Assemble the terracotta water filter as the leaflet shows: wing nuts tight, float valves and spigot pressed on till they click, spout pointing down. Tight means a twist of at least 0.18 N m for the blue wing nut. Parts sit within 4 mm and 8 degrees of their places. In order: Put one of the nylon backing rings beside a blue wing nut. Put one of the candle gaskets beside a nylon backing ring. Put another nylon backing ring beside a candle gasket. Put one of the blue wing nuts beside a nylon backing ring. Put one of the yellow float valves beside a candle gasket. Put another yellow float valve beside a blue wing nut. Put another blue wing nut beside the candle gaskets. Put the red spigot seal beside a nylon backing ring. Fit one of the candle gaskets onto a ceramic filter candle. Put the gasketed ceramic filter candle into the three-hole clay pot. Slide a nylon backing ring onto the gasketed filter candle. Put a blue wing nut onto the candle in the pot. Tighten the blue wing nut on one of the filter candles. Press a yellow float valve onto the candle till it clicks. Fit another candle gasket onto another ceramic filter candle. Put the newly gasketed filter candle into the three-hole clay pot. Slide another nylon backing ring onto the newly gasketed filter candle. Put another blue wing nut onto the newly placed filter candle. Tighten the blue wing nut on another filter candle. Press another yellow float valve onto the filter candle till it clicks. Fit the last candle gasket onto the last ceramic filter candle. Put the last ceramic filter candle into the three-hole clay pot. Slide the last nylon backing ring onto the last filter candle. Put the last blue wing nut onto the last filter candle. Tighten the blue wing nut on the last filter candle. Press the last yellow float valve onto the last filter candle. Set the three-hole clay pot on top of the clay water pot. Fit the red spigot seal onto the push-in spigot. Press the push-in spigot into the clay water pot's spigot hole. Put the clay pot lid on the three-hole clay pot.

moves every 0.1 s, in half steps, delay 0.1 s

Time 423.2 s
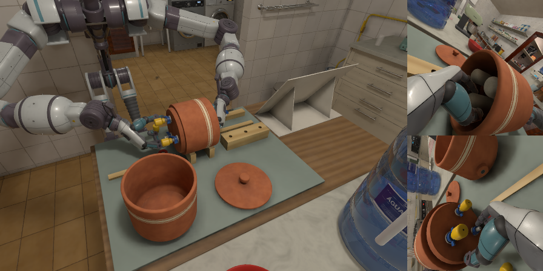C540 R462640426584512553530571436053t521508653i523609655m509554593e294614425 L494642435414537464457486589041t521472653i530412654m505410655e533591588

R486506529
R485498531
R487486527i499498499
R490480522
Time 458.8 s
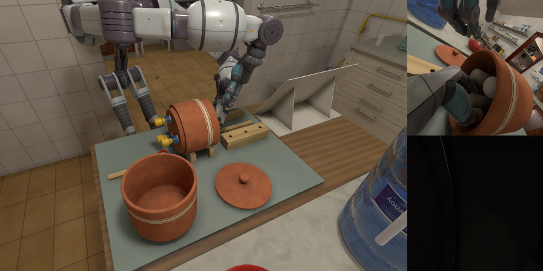C540 R522603425457560432501575566038t522529653i530587655m506587655e440542433 L494642435414537464456486589041t520472653i530412654m505410654e541629591

R490528505498480514500
R482538514499488507500e501510496
R480540517
R482532514
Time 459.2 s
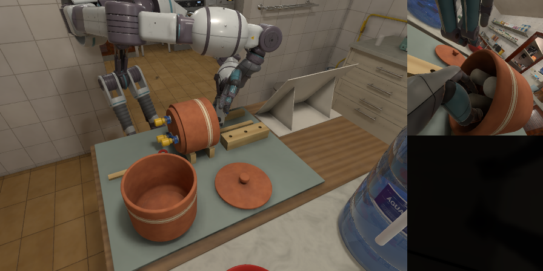C540 R521608425461554425484576563038t522529653i530587655m506587655e442544434 L494642435414537464456486589041t520472653i530412654m505410654e541629592

R489520509500500500500
hold
hold
hold
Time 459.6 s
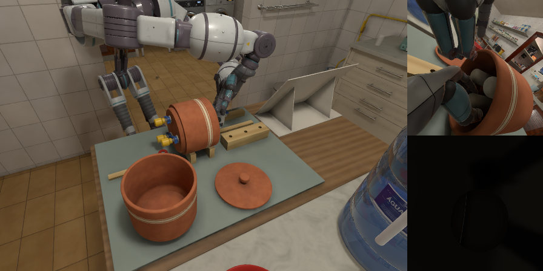C540 R518612427462554425483576563038t522529653i530587655m506587655e441546432 L494642435414537464456486589041t520472653i530412654m505410654e541629592

R497500497
R493500496
R490502496
R489502498
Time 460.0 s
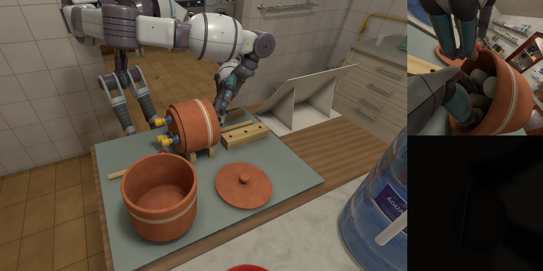C540 R517612427462554425483576563038t522529653i530587655m506587655e440546432 L494642435414537464456486589041t520472653i530412654m505410654e541629592

R489502498
R490500496
R488500495499500501500
R488502495
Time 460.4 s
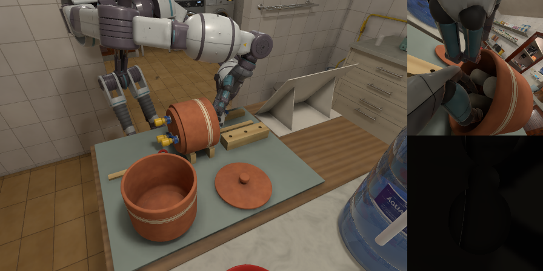C540 R515612426462554425483576563038t522529653i530587655m506587655e438546430 L494642435414537464456486589041t520472653i530412654m505410654e541629592

R488502495497500500500
R488502495497500500500
R488502495497498500500 Lt504472493i500517496
R490502496
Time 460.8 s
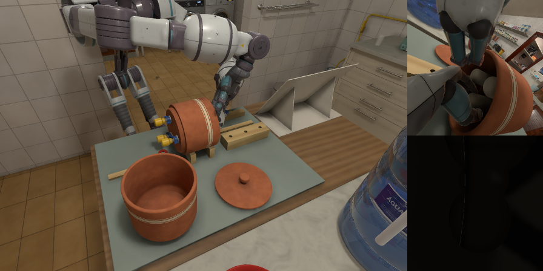C540 R513613425462552424483577562038t522529653i530587655m506587655e436546429 L494642435414537464456486589041t520472653i530412654m505410654e541629592

R490502496497498500500
R490502496496500502500
R488502495496500502500
R488500495
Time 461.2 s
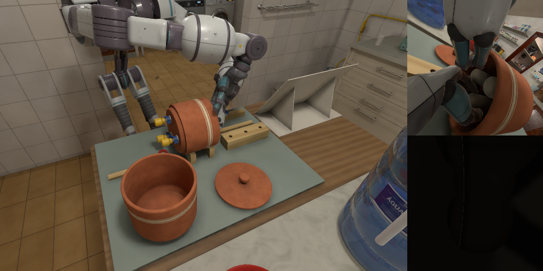C540 R511613424462550422482578559038t522529653i530587655m506587655e435545428 L494642435414537464456486589041t520472653i530412654m505410654e541629592

R487500496497498500500
R487502496496498502500e494490497
R490502496
R490502496497498500500
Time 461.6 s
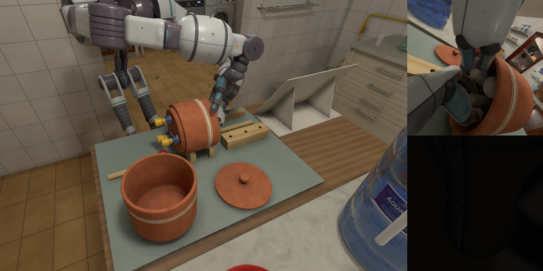C540 R508613423463548420480580557038t522529653i530587655m506587655e433544427 L494642435414537464456486589041t520472653i530412654m505410654e541629592

R490502496497498500500
R488502495
R491502498497500500500
hold
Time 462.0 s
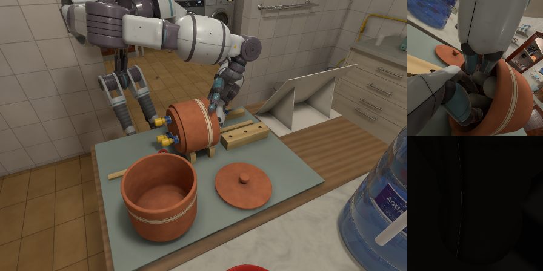C540 R506613423464547419480580556038t522529653i530587655m506587655e432544426 L494642435414537464456486589041t520472653i530412654m505410654e541629592

R499500499
hold
hold
Rt500503500i500496500m500496500
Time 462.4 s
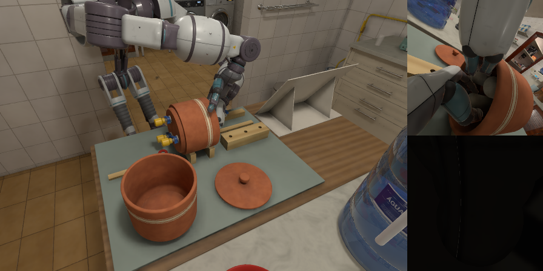C540 R506613422464546419480581555038t522529653i530587655m506587655e431544425 L494642435414537464456486589041t520472653i530412654m505410654e541629592

Rt500505500i500494500m500494500
hold
Rt500504500i500494500m500494500
Rt500504500i500499500m500494500
Rm500494500
